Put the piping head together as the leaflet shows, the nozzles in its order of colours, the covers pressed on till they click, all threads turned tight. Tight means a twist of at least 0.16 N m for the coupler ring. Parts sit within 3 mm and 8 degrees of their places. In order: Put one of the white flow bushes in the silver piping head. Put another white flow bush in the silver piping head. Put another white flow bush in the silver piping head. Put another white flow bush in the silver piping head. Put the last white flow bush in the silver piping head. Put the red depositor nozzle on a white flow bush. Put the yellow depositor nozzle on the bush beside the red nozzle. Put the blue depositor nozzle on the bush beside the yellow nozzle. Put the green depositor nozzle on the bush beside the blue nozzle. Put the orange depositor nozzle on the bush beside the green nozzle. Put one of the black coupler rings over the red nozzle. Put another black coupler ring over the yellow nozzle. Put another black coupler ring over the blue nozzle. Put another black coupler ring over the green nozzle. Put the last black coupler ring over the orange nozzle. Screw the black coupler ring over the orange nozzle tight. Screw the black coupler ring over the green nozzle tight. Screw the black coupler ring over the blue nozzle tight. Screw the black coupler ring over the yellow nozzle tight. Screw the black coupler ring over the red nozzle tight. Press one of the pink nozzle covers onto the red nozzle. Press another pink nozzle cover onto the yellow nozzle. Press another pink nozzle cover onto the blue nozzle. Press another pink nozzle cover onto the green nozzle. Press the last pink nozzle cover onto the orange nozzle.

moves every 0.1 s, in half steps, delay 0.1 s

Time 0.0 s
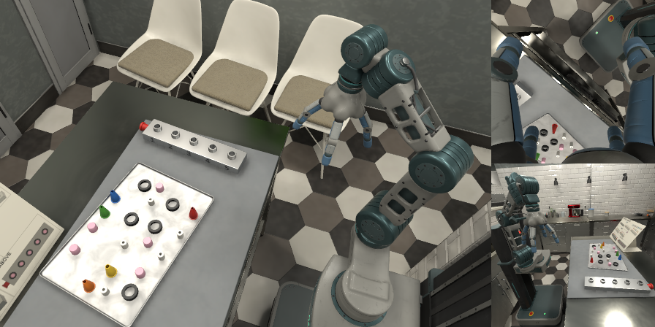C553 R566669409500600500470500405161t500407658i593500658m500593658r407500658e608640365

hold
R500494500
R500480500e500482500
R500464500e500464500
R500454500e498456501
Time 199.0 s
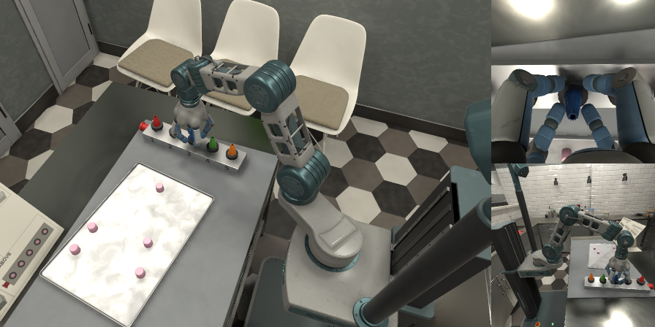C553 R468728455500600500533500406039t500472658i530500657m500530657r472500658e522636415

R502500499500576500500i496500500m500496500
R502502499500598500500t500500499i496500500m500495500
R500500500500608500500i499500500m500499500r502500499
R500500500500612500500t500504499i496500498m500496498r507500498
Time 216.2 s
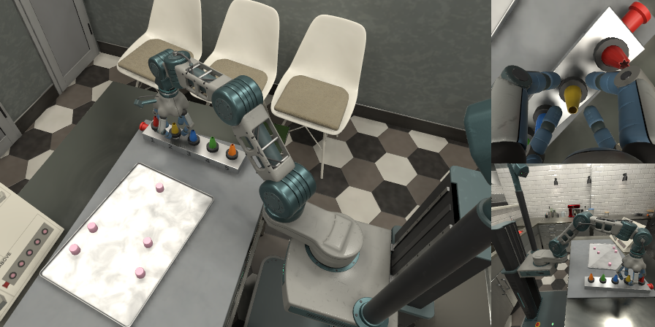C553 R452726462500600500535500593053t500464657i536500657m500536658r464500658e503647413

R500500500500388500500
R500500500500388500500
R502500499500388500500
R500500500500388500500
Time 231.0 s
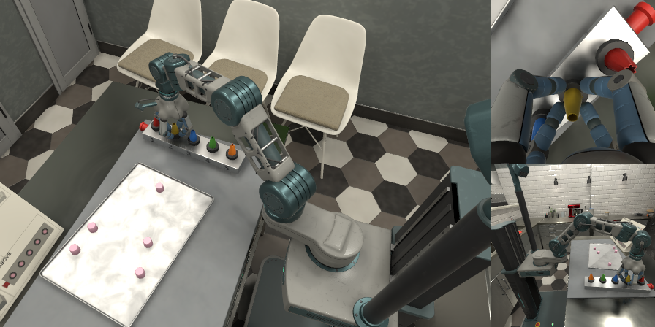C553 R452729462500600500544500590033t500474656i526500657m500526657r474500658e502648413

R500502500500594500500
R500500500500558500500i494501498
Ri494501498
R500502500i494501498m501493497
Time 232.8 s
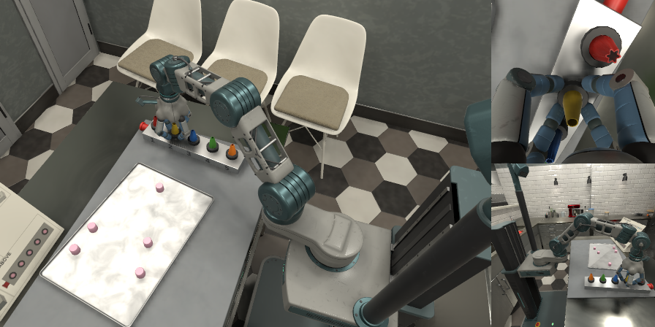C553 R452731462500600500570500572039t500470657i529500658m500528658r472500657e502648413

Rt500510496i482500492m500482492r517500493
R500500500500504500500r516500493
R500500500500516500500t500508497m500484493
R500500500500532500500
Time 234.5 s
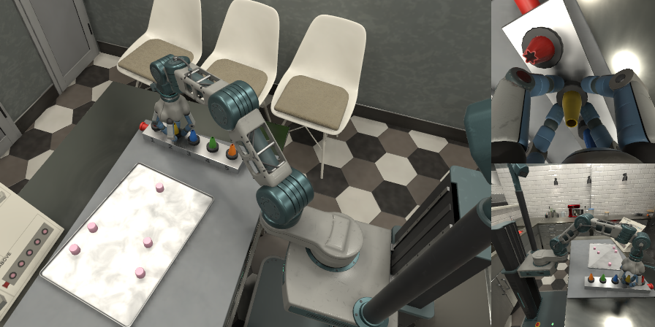C553 R452731462500600499600500494038t500470656i528500657m500527657r471500657e501650412

R500484500500482500500t500495500i505500500m500505500r495500500
R500478500500456500500t500494500i507500500m500508500r493500500
R498476501500426500500t500497501
R500472500500400500500t500499501
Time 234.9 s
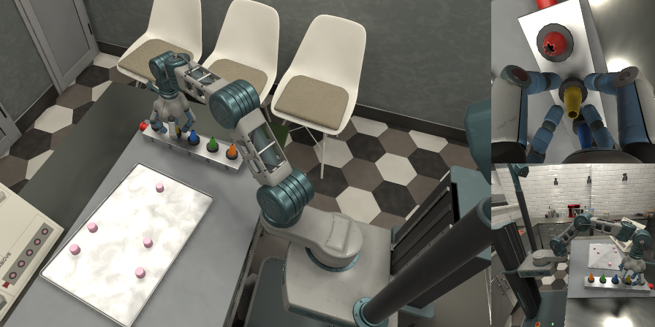C553 R452727462500600500599500517050t500464657i534500657m500533657r466500657e501649412

R500468500500388500500
R502466499500388500500
R500468500500388500500t500499500
R498472501500388500500
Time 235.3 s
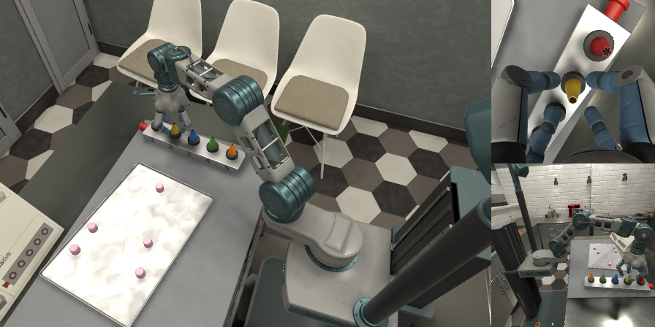C553 R452720462500600500554500584053t500464657i537500657m500536657r463500657e503646412

R493476504500386500500
R490480506499386498500
R482486508499388498500
R475490509500388500500
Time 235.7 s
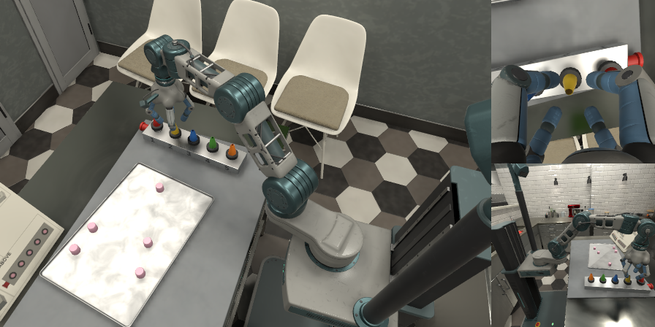C553 R450715463500600500472500596054t500463657i537500657m500537657r463500657e504646415

R472492511500386500500
R469496513500386500500
R465500515500388500500
R465504515501388502500
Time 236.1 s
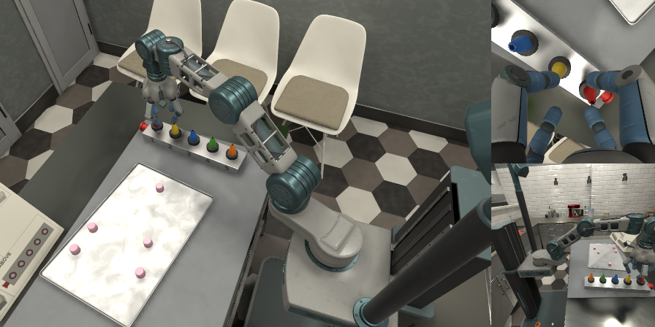C553 R444713466500600500409500542054t500463657i537500657m500537657r463500657e501653420

R469508513505386504500
R473510509507386505500
R480510509507388505500
R486514508505388501500
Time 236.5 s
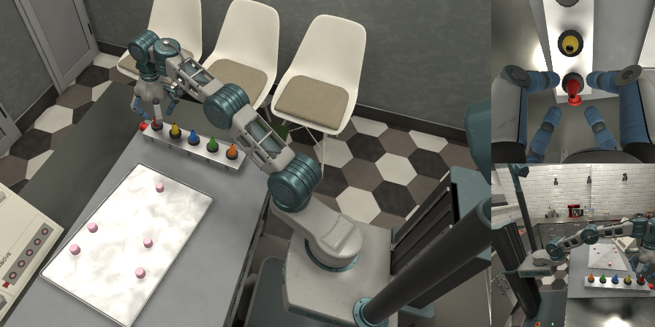C553 R437715468497600503409498459054t500463657i537500657m500537657r463500657e497663425

R490520503505388497500
R494524501504388495500
R498528504501388495500
R498530501501388495500
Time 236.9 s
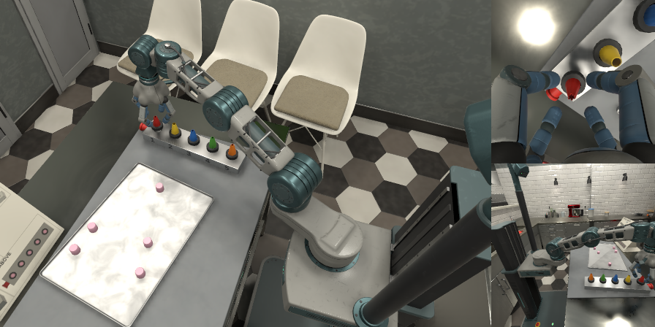C553 R436719469496600504461502408054t500463657i537500657m500537657r463500657e496667427

R499530498501394495500
R499526503500408496500
R499522503499444498500
R499516498
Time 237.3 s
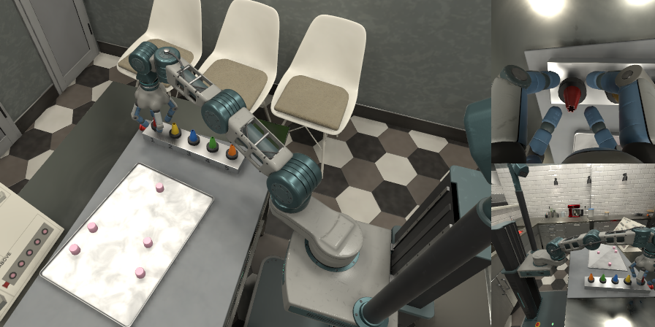C553 R436726469498600501542502409054t500463657i537500657m500537657r463500657e495671427

R498508501500498500500
hold
hold
hold
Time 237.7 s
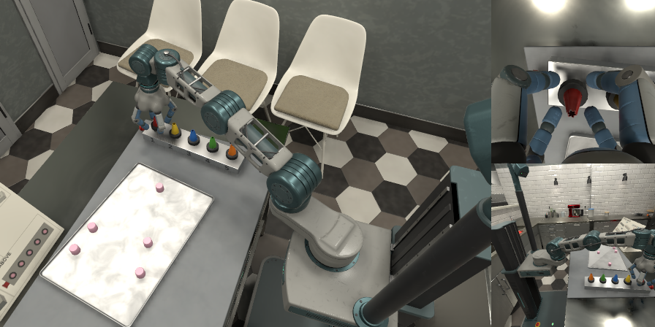C553 R435728469498600501545502411054t500463657i537500657m500537657r463500657e495672428

Rt500505500i496500500m500496500r504500500
R500502500
R502502499500506500500t500505500i496500500m500496500r504500500
R500502500500514500500t500505500i496500500m500496500r504500500
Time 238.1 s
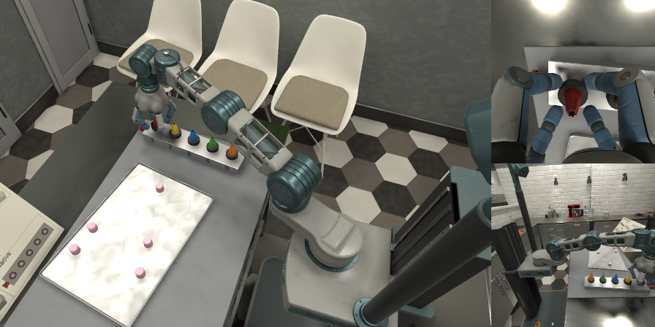C553 R435728469498600501545502411047t500467657i534500657m500533657r466500657e494672428

R501500502500528500500t500505500i496500500m500496500r504500500
R500498500500546500500t500505500i496500500m500496500r504500500
R502500499498576501500t500500499i496500500m500496500r504500500
R502500499498600501500i496500500m500496500r504500500e506500506
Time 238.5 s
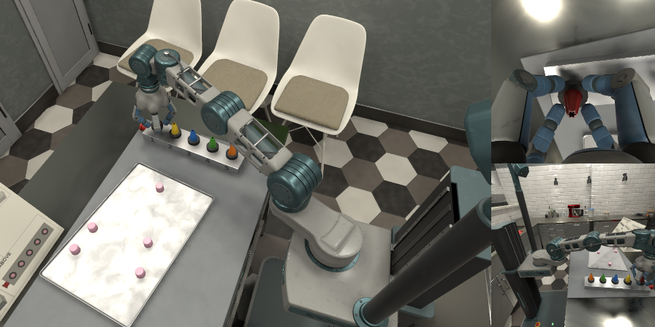C553 R435728469498600501525502403039t500472658i530500657m500530657r470500657e494673428

R502500499498610501500t500498500i496500500m500496500r504500500
R501502502498612501500i501500500m500495500r499500500
R500502500498612501500t500501500i497500499m500497499r503500499
R500502500498612501500t500504498i493500497m500493497r508500497e502510499
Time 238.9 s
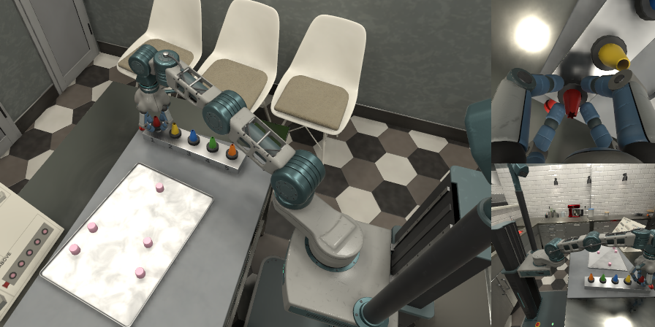C553 R435728469498600501440500420038t500470658i528500658m500526658r471500658e495673429

R503500501498612501500r508500497e501520502
R503500501498612501500e498522501
R503500501498612501500e499516503
R503502501498612501500m500493497e499510503
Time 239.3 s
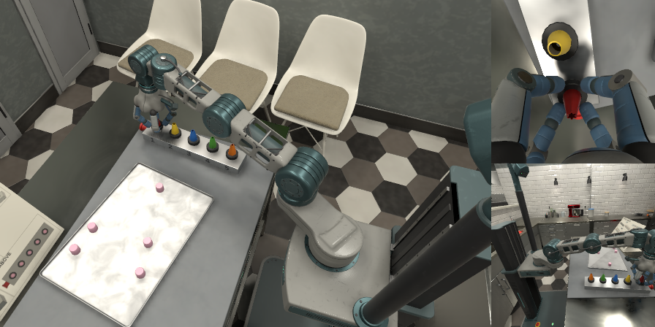C553 R435728469498600501400498492036t500472656i527500657m500526657r472500657e495676429

R503500501498612501500t500502500e498504501
R502500499498612501500e497504502
R502500499497612499500e499506498
R503500498498606501500e498506504
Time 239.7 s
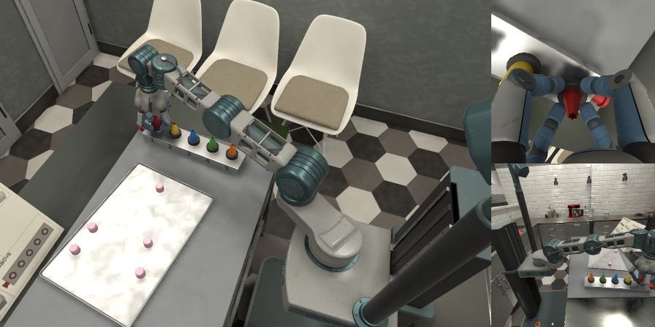C553 R435728469498600501428498570036t500472657i527500657m500526657r473500657e495677429

R502502499498580501500m500494497r506501498
R502500499498552501500i493501498r506501498
R502500499498540501500i493501497m500493497r506501498
R502500499500536500500i493501497r506501498
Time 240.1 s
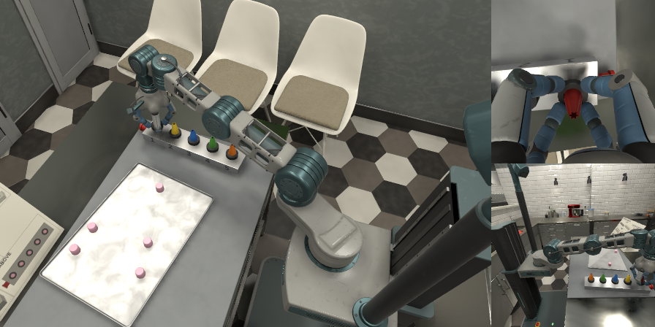C553 R435728469498600501476498597035t500472657i527500657m500526657r473500657e495678429

R501500497499536498500i493501497r506501498e502498499
R501500497499542498500i493501497r505501498
R501500497498568501500i493501497r505501498e500506500
R501500497498594501500i493501498r505501498e502508499
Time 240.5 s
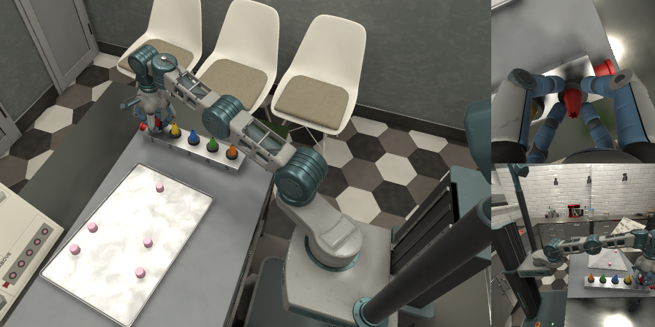C553 R435728469499600501509499600035t500472657i527500657m500526657r473500657e495677429

R501500497498608501500i493501498r505501498e500508500
R501500497498612501500i492501497r505501498
R501500497498612501500i492501497r505501498e501490497
R499500498498610501500i492501497r505501498e500486496
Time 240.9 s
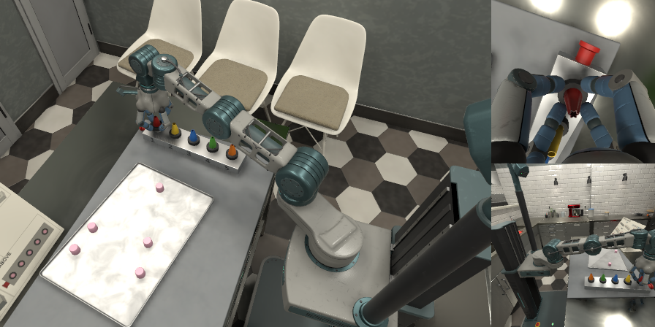C553 R436728469498600501579501562035t500472657i527500657m500526657r474500657e495678429

R499500498498604501500i492501497r505501498
R499500498500592500500i492501497m501494498r505501498
R499500498500556500500i493501497r505501498
Ri493501497r506501498
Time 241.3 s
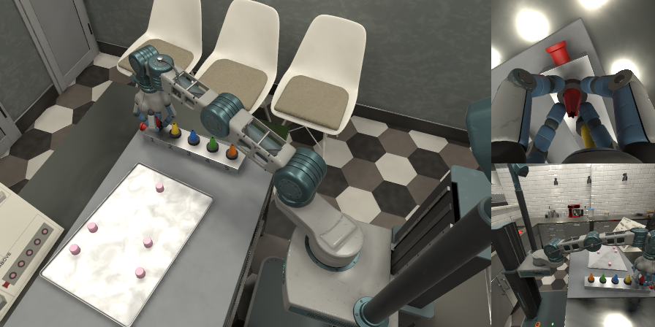C553 R436728469499600501600501494035t500471657i527500657m500526657r473500657e494674427

Ri493502497m501494498r505502498
Rt500502499i494501498m501495499r504501499
Rt500501499i495501498m501496499r503501499
Ri495501498r503501499
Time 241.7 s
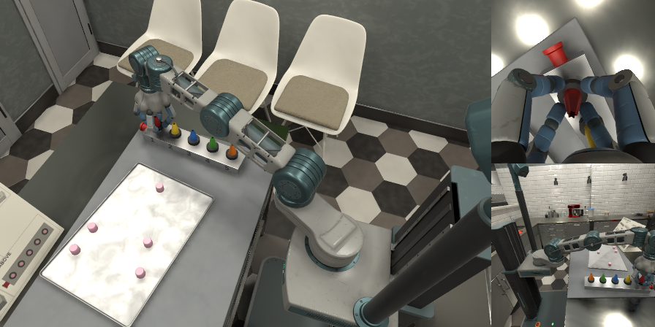C553 R436728469499600501600501491035t500471657i527500657m500526657r473500657e494673426

R499496498500488500500t500501500i497501499m500498499r502501499
R499488498501468502500t500501500i499500500m500500499r501500500
R499486498503440501500t500498500i502500500m500502500r498500500
R500492500502410499500t500495500i505500500m500505500r495500500
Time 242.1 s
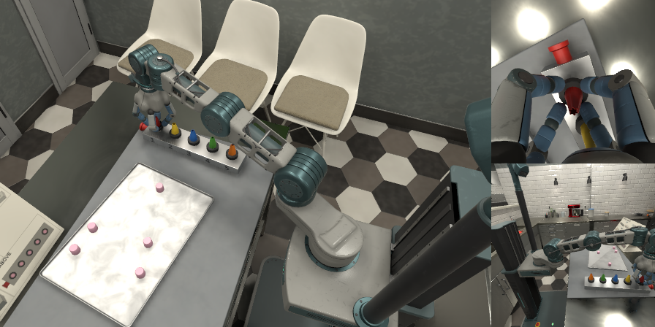C553 R435727469498600501600502509035t500472657i526500657m500525657r474500657e494673427

R498496501503392498500t500493501i509500501m500510501r491500501
R499500503503388498500t500494501e499504505
R504502502502388499500i505500500
R500500493501388497500i503500500m500503500r497500500
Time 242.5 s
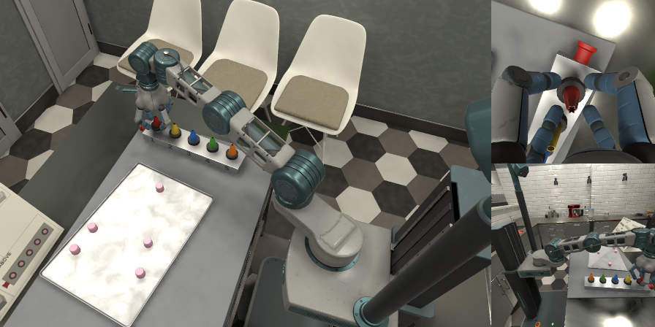C553 R435726470498600502563500577051t500465658i534500658m500534658r466500657e495674429

R502498499502404499500
R502502503500434500500
R501500502500456500500
R499500498501464497500
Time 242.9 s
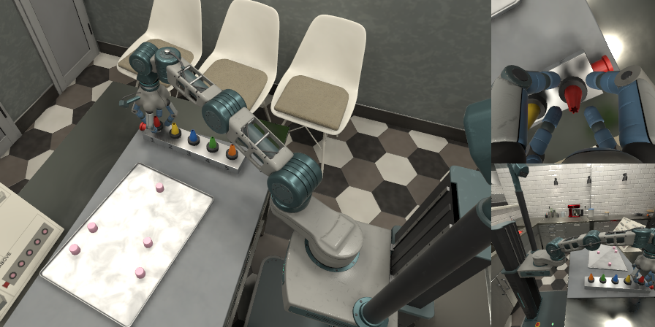C553 R435726469498600501505499600054t500464658i536500658m500536658r464500657e495671428

R500500500502464499500
R500500500500464500500
R501500502500446500500
R500500500501416497500
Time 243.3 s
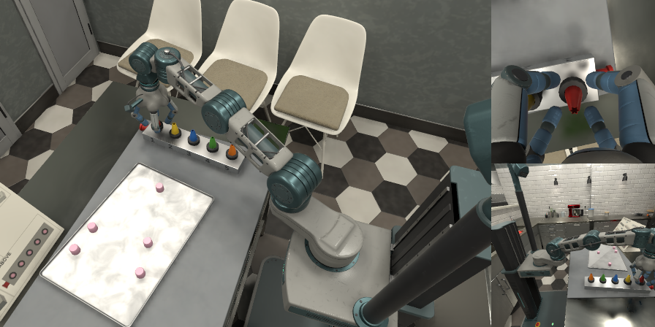C553 R435726469498600501476498597054t500464658i536500658m500536658r464500657e495671428

R500498500503394498500
R499498498503386498500
R500500500502386499500
R499502498501388497500
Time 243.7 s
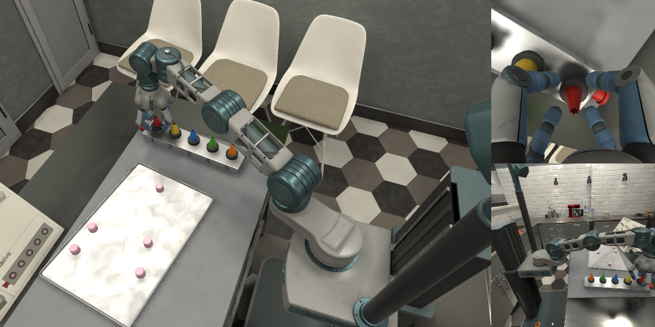C553 R435726469498600502414497551054t500464658i536500658m500536658r464500657e495672428

R500500500502388496500
R498498501503386498500
R500498500503386498500
R500500500502386499500
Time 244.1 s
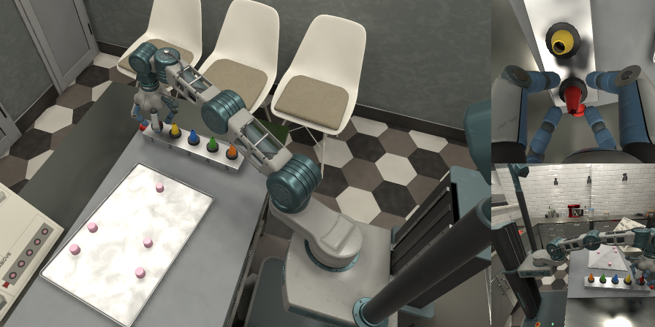C553 R435726469498600502405498469054t500464658i536500658m500536658r464500657e495671428

R500500500501388497500
R500498500502388496500
R498502501503386498500
R498512501502386499500
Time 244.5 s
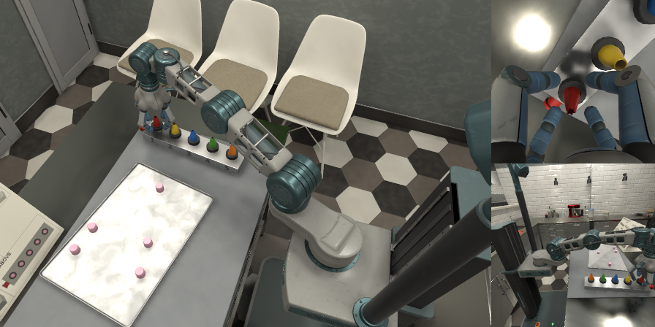C553 R435726469498600501461501408054t500464658i536500658m500536658r464500657e495671427

R500514500501390497500
R500506500501398497500
R498500501502424499500t500505500i495500500m500495500r505500500
R498500501500464500500
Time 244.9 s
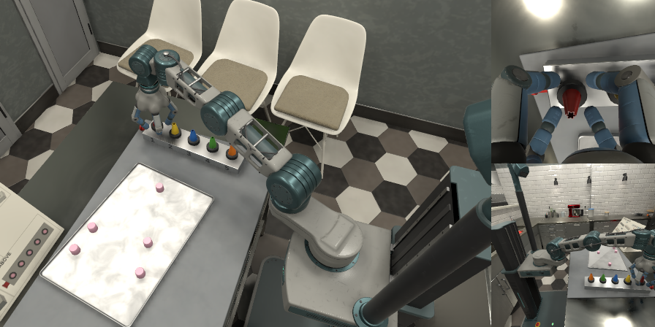C553 R435728469499600501538501407054t500464658i536500658m500536658r464500657e494673428

R498502501500494500500t500506500i495500500m500495500
R499500498500510500500t500506500i495500500m500495500r505500500
R500500500500522500500t500506500i495500500m500495500r505500500
R501500502500538500500t500500499i495500500m500495500r505500500
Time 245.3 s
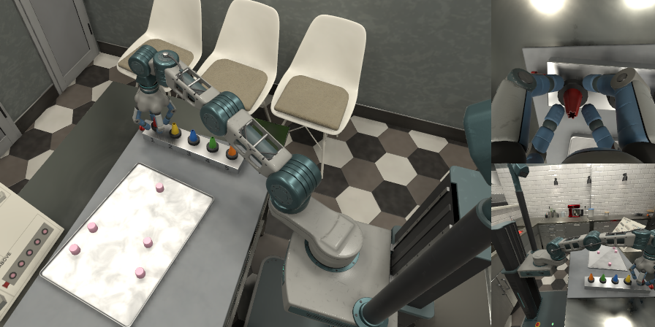C553 R435728469499600501541501409041t500470658i530500658m500530658r470500657e494673427

R500500500500562500500t500502499i499500500m500499500r501500500e503502505
R500500500498590501500t500506498i495500498m500495498r505500498
R501500502498606501500t500508498i493500497m500494497r506500497e501500502
R501500497500612500500t500505498i493500497m500493497e500508504
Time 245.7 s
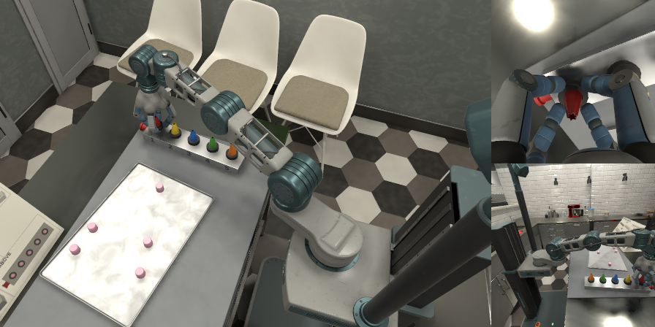C553 R435728469499600501499501400037t500472657i528500658m500529658r471500658e494672428

R500502500498612501500
R500502500498612501500i495500498e504496500
R502502499498596501500e507502508
R500502500498566501500
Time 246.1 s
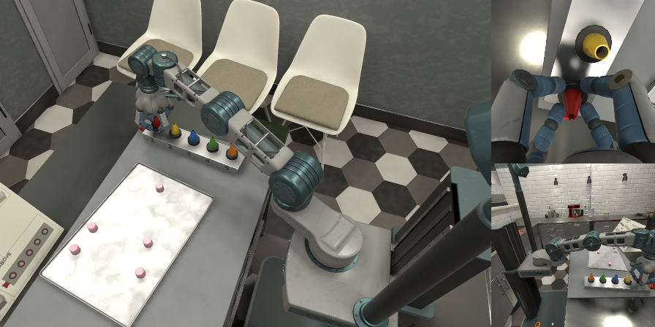C553 R435728469499600501419500442035t500473657i527500657m500527657r473500656e494673428

R499502498500544500500e500500500
R502502499500536500500
R500502500500536500500
R502500499498538501500i496500499m500496499r504500499
